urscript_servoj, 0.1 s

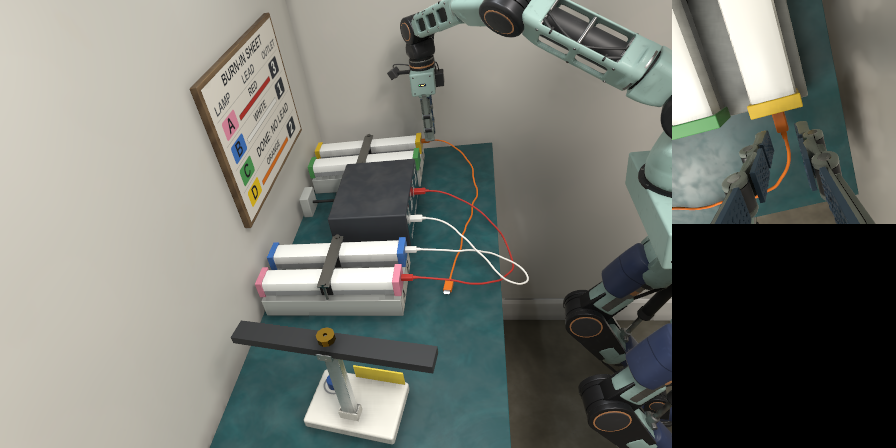R joints 19 56 -39 66 34 69 -56, 520 -395 882, 0 0 -100, -1 -100 0, 27. Torso joints 308. Base. Camera 391 916 1566, 27 -77 -58, -96 -18 -21
servoj([0.3320, 0.9758, -0.6766, 1.1517, 0.5913, 1.1974, -0.9807])
rq_move(205)
set_torso([0.308])
set_base([0.000, 0.000, 0.0000])

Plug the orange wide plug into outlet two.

servoj([0.2959, 0.8792, -0.6887, 1.2360, 0.5516, 1.2080, -1.0151])
